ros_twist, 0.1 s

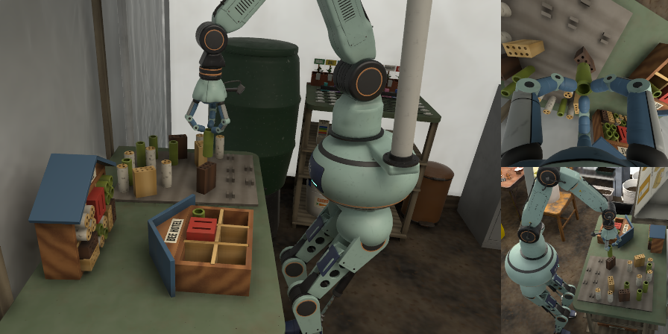R 407 64 196, 0 -1 -100, 18 98 -1, 23, tips 0 -21 133, 16 9 133, -17 9 132. Base. Camera 407 1110 581, -11 -90 -43, -99 9 7

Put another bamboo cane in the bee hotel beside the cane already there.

twist: {linear: {x: 0.007, y: 0.240, z: 0.003}, angular: {x: 0.02, y: -0.03, z: -0.04}}
gripper: {position: 0.008}
thumb: {thumb_x: 0.000, thumb_y: 0.000, thumb_z: 0.000}
index: {index_x: 0.000, index_y: 0.000, index_z: 0.000}
middle: {middle_x: 0.000, middle_y: 0.000, middle_z: 0.000}
cmd_vel: {linear: {x: 0.000, y: 0.000}, angular: {z: 0.00}}
